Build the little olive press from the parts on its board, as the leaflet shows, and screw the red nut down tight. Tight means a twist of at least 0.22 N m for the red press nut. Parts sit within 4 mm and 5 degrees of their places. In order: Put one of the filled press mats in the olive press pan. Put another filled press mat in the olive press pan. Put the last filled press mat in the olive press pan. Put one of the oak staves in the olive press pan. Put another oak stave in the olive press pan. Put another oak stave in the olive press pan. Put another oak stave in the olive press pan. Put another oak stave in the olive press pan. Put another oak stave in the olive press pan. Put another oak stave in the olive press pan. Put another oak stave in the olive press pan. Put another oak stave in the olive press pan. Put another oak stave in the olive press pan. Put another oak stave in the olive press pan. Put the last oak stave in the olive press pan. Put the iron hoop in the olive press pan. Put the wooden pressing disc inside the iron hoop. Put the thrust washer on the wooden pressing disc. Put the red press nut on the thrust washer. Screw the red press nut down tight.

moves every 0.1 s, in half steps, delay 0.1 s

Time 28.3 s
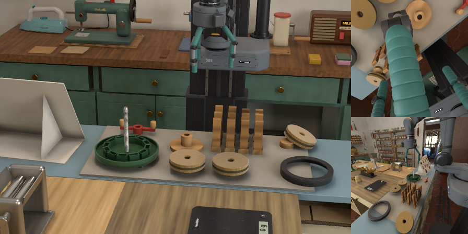C523 R526649694500600500401500511128e535561749

hold
R499492498
R499482498
R492494484500502500500
R483524464500504500500
R476554450500512500500
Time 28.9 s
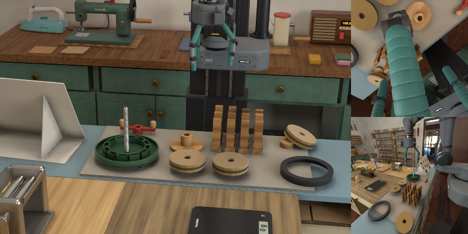C523 R525648691500600500401500512128e534561748

R473576444500522500500
R474586446498530501500
R476588450498534501500
R476590451496536500500
R476592451496536500500
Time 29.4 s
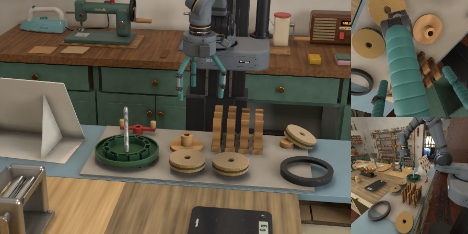C523 R518669677500600502407499536128e530567728

R476592451496536502500
R477592453496536502500
R482592457496532500500
R481592460496526500500
R486584469496516502500
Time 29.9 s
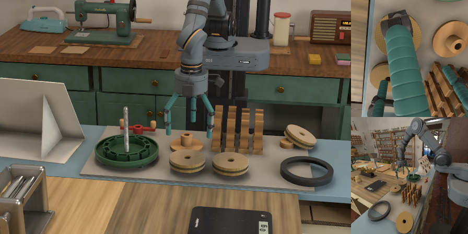C523 R512694665500600501423500564128e524581708

R491572478
R495552487
R497532495
R500516500
hold
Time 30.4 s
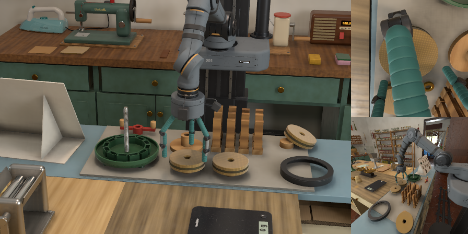C523 R510709660500600500426500567128e521593698

hold
hold
R499502498
R500506496
R502508495501500497471
R503510496
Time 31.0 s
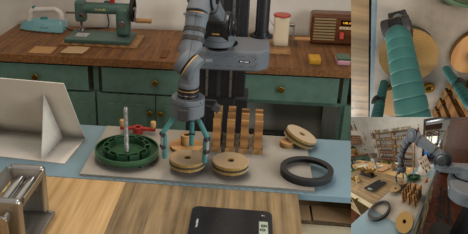C523 R511710660500600500426500567128e521594698

R500510500
R500506500
hold
hold
hold
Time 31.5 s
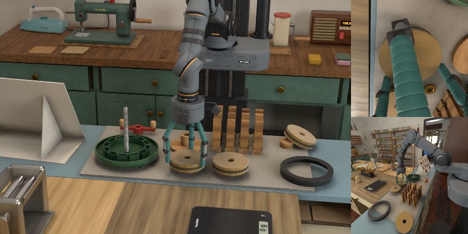C523 R511712660501600500426500567110e520595697

hold
R499498498
R499486498
R498468501
R486442507500502500500
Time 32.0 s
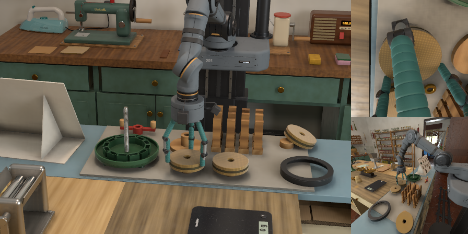C523 R511711659501600500426500567109e520595697

R469420514500506500500
R453414523500510500500
R442418526500514500500
R438422528500516500500
R435426530503518501500
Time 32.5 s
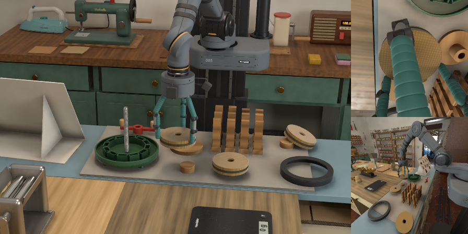C523 R503694663501600499430501571109e517583708

R433430531503518501500
R428432531500518500500
R425438533500516500500
R421446535502516499500
R417460535500514500500
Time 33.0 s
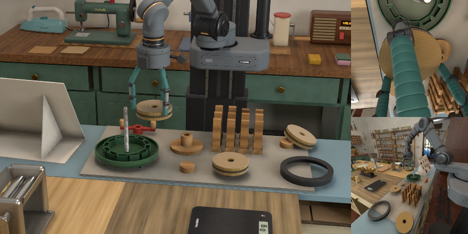C523 R483673672500600500444501583109e508576719

R417476535501510502500
R430498530501506502500
R446514522
R470520511
R490518503500500500500
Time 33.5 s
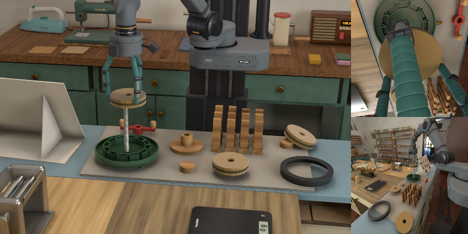C523 R463669681500600500451500587109e497576724

R500510500
hold
hold
hold
R503502501
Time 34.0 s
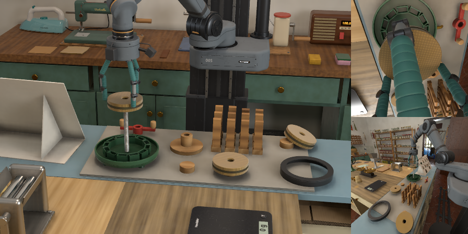C523 R461671681500600500450500587109e495577723

R504510498
R504520498
R502532499
R500544500497500499500
R500554500
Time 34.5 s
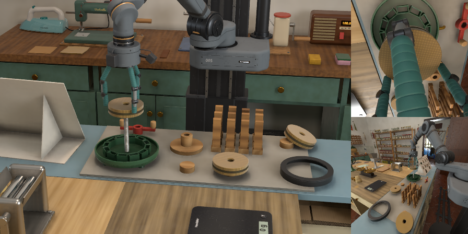C523 R462676681500600500451500587109e495579722

R501566502500500500500
R501574502
R500580500
R501580502
R501572502
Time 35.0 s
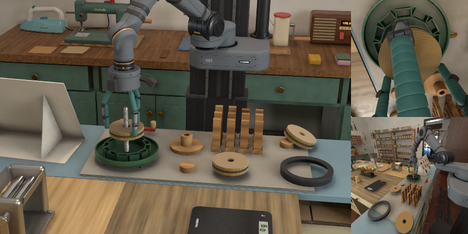C523 R462698681501600500451500587109e490586716

R500560500
R500540500
R500522500
R501508502
hold
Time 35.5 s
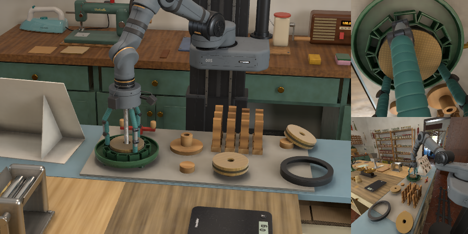C523 R462710681501600500450501587109e487594712

hold
hold
R500500500500500500514
R500498500500500500511
hold
R500496500
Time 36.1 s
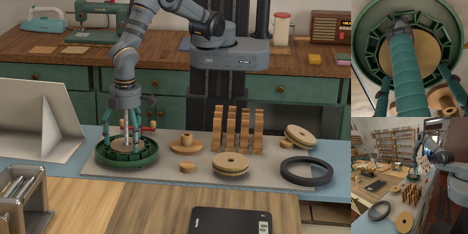C523 R462710681501600500451501587116e487595712

R500486500
R504474498
R519462485
R540458468
R561466452500502500500
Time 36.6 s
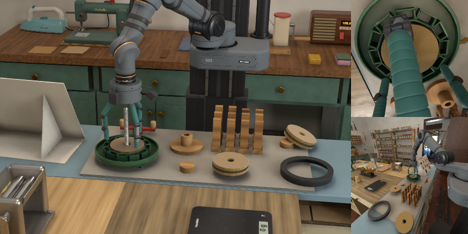C523 R464705680501600499451501587120e490591713

R577478445500502500508
R587486451500504500500
R592492460500504500500
R596496467500504500500
R597498474500504500500
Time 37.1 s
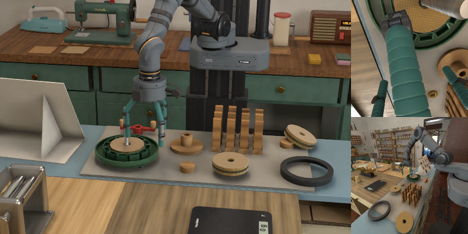C523 R485699667501600499453501588128e505588707

R599500477500504500500
R600500479500504500500
R602502482502504499500
R599502482502504499500
R599506482500504500500
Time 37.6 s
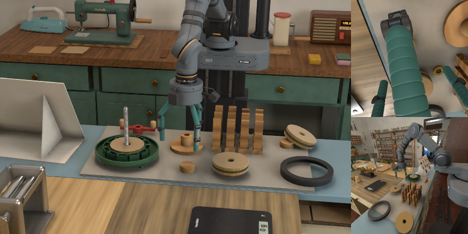C523 R512699661500600500457500590128e524587703

R599510482500504500500
R598516484
R589522484
R566532488
R543538491
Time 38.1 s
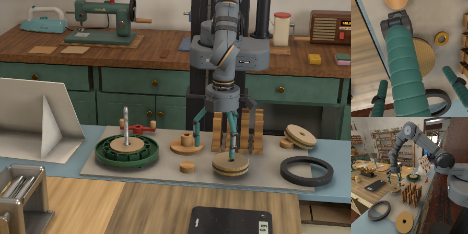C523 R538702656500600501460499592128e541590699

R520532496
R506522499
hold
R500502500
hold
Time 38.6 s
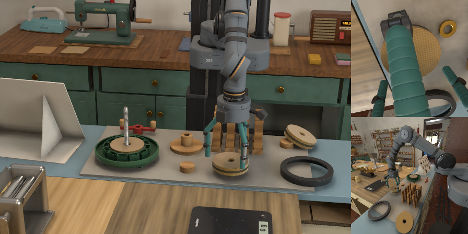C523 R544710655500600500459500591128e545594696

hold
R499508503
R498516505500502500471
R499518503
R500516500
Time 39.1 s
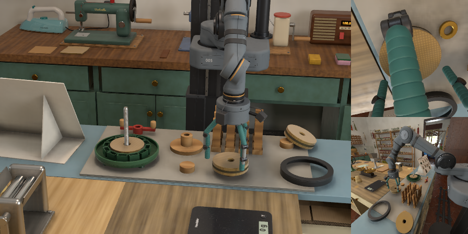C523 R544712656500600500460500592127e545595695

R500510500
hold
hold
hold
hold
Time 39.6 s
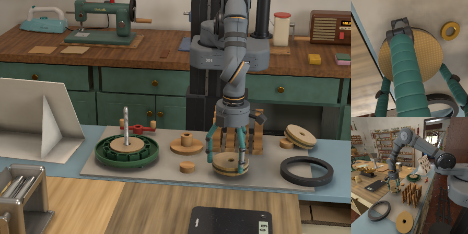C523 R544713656500600500460500592112e545597695

R500498500
R500486500
R496468500
R477446508
R453430514
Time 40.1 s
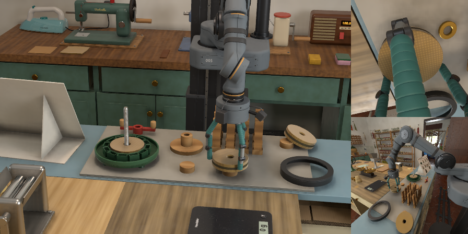C523 R543709656500600500460500592111e545594696

R432428520
R418436525
R412444526
R410446527
R411450529
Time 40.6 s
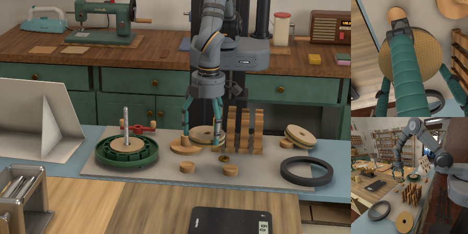C523 R523692662500600500460500592111e533582706

R410452527
R409452528
R409452528
R409454528
R407456529
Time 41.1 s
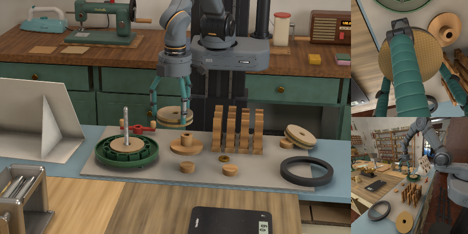C523 R498679670500600500460500592111e519576715

R407458529
R406462527
R406470527
R409480528
R423498525
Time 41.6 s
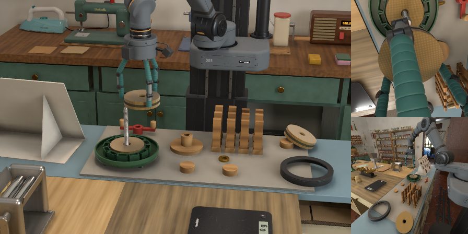C523 R473669677501600500460500592111e504575722

R441512517
R469518510499500503500
R490516503
R500510500
hold
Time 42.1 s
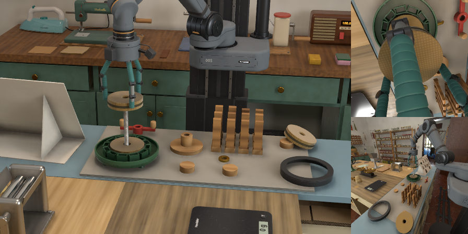C523 R462672681500600500460500592111e496577723

hold
hold
R503502501501500497500
R503508501
R500518500
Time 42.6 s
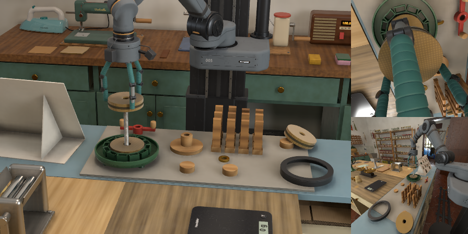C523 R462673681501600500460500592111e496578723

R500526500
R501538502
R500546500
R500556500
R500566500
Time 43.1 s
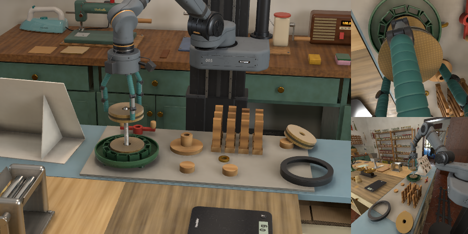C523 R462683681501600500460500592111e494581720

R501572502
R501572502
R501564502
R500552500
R500534500
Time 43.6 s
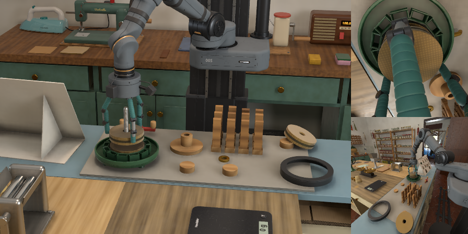C523 R462703681501600501460500592111e489589714

R500518500
R501506502
hold
hold
R500502500500500500514
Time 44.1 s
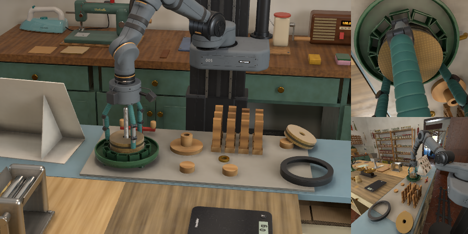C523 R462706681500600500460500592111e488592713

R500500500500500500509
R500498500
R500496500
R500484500
R504470503
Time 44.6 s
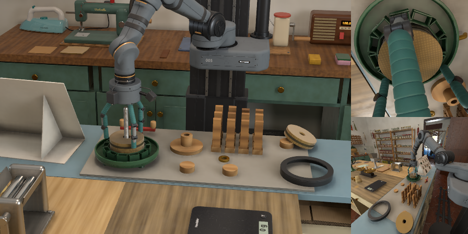C523 R462706681501600500460500592121e488592713

R525460516
R550456530
R573458536
R588464537501500502500
R596472531503500505500
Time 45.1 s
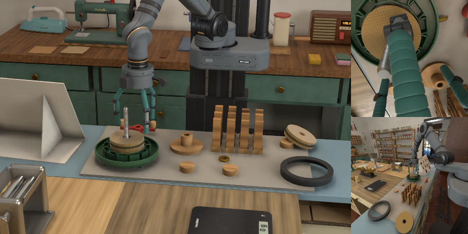C523 R474695687500600500460500592121e497581719

R599478525504500507508
R603480520504500507500
R604482517504500507500
R605484515503500510500
R604486513503500510500
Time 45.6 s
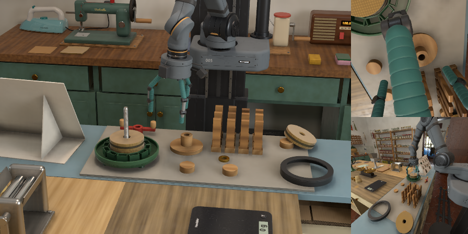C523 R501689694492600501460496592128e521571725

R604486513503500510500
R604486513505500509500
R604490513502500508500
R605492510502500508500
R604494513503500510500
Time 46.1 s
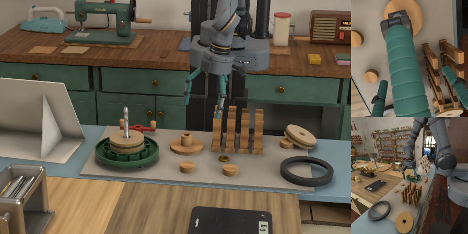C523 R530686697483598502461492592128e546567730

R605494510503500510500
R606498512502500508500
R604500513502500508500
R604504513500498509500
R602512514501498511500
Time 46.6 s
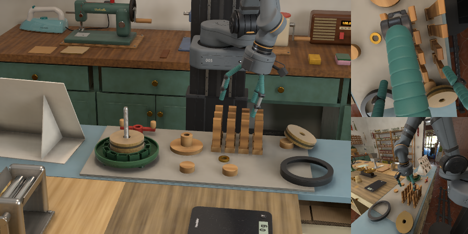C523 R555685700474597503462487592128e568568733

R601520515503500510500
R601526515502500508500
R599532516501500506500
R597536517501500506500
R595542517500498504500
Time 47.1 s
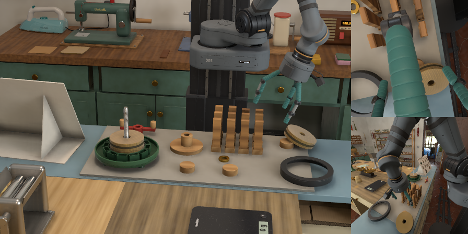C523 R586691705464593505464481591128e591575731

R593546517499498503500
R588550517
R578554515
R558554512
R537550510
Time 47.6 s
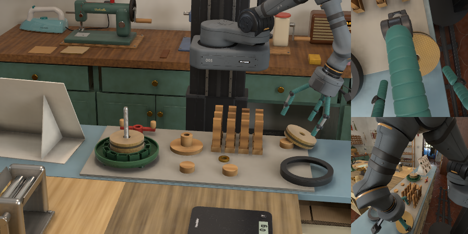C523 R609705709461592505464480591128e611590731

R514538506
R498524501
hold
R497502499
hold
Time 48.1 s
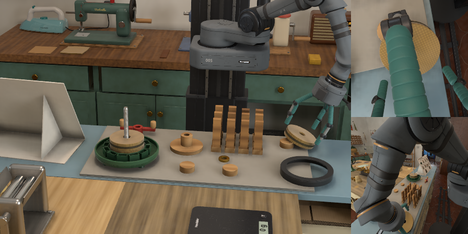C523 R612712710462592504464481591128e616596730

R500500500500500500500
hold
R492504502
R486510503499500503471
R486516503
R490518503
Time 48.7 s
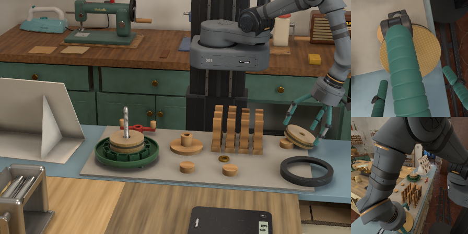C523 R610713711461592504464481591128e616596729

hold
R498502501
hold
hold
hold
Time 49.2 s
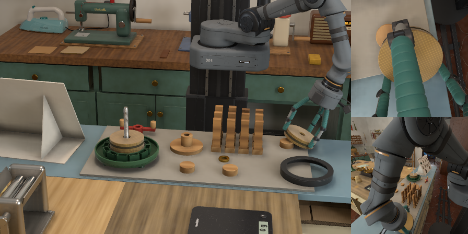C523 R609716711461592504464481591108e617598729

R500498500
R504486500
R507470496
R494446492
R471428488
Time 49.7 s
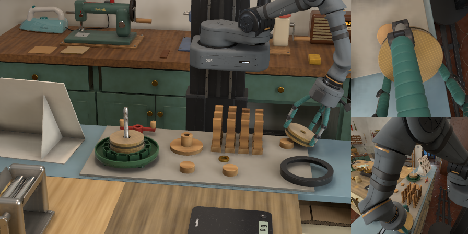C523 R610712711461592504464481591107e616596730

R449420484501500497500
R434422483501500497500
R424428481501502497500
R417436480500502496500
R413446481499500494500
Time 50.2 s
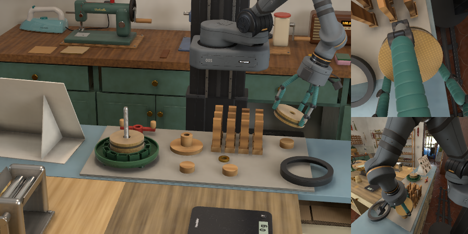C523 R596692706464593504463482591107e599579733

R406456480501500493500
R403464479501500493500e426472510
R401472480501502493500
R402476482498502492500
R399478481498500492500
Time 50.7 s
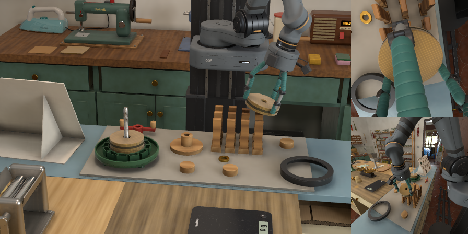C523 R570681701473596503462486591107e577568736

R397480480500500491500
R397480480500500491500
R397482480498500492500
R398482482499502494500
R398482482498502492500
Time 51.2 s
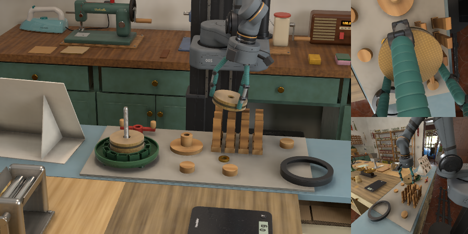C523 R543676696482598502461491591107e557564737

R399484481500500491500
R397482480498500492500
R398482482498500492500
R399484484498500492500
R398484482498500492500
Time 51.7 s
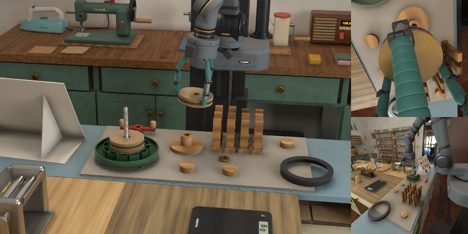C523 R515672690491600502461495592107e537565734

R398484482498500492500
R399486481498500492500
R398488482497500495500
R398490482498500496500
R399494484
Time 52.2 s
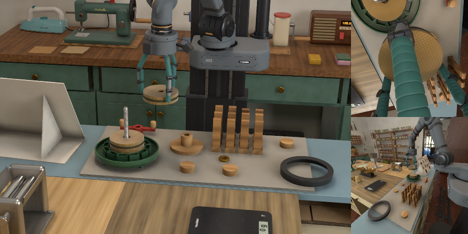C523 R487668685499600501460499592107e516569729

R403502483
R420512486
R440518489
R467520493
R489518497
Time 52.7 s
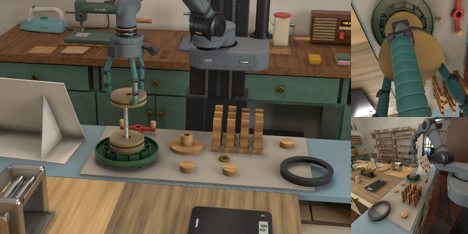C523 R463670681500600501460499592107e498577723

hold
R503500501
hold
hold
R503502501499500498500
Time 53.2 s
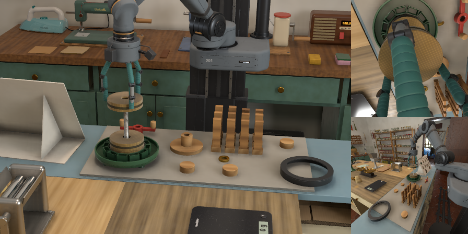C523 R462672681499600500460499592107e497578722

R504508500
R503520501
R503530501
R503540501
R500550500
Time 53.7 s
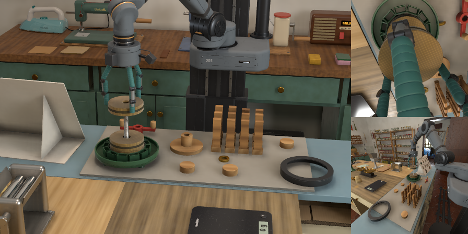C523 R462677681500600500460500592107e496579721

R498562501
R500568500
R502564499
R501554502
R501538502
